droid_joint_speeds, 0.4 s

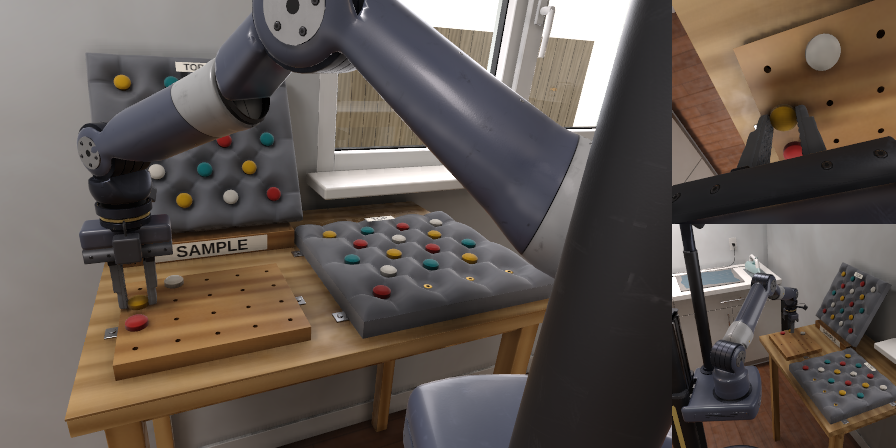R joints -63 64 48 0 67 42, 338 550 17, 0 0 -100, 37 -93 0, 28. Torso joints 542. Base. Camera -195 273 359, 93 -2 -37, -1 -100 5

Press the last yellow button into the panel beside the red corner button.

[0.02, -0.18, 0.03, 0.00, 0.15, -0.02, 0.81, 0.000, 0.000, 0.000, 0.000]
